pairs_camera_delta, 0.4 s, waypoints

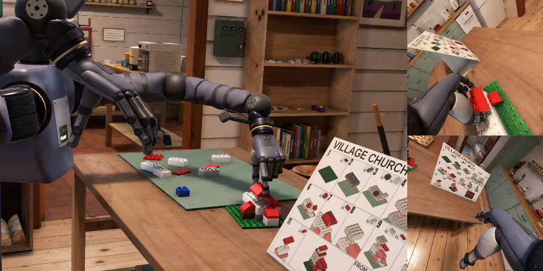R -144 11 870, -5 98 19, 100 6 -1, 96, tips 15 -12 123, 21 106 124, 4 106 125, -13 107 122, -28 104 102. L 148 133 1457, -6 98 19, -23 -20 95, 38, tips 15 -11 125, 15 -83 126, 6 -45 63, -10 -42 56, -22 -42 51. Base. Camera 1295, 5 -98 -19

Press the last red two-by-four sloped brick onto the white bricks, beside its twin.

R: position x=+0 y=+0 z=+0 | L: position x=+1 y=+12 z=+4 rotation rx=+0.0 ry=-0.5 rz=-0.1 grip=-15 thumb thumb_x=+2 thumb_y=-28 thumb_z=-5 index index_x=+3 index_y=+28 index_z=-5 middle middle_x=+0 middle_y=+0 middle_z=+0 ring ring_x=+0 ring_y=+0 ring_z=+0 little little_x=+1 little_y=+1 little_z=+0 | base forward=+0 left=+0 turn_left=+0.0
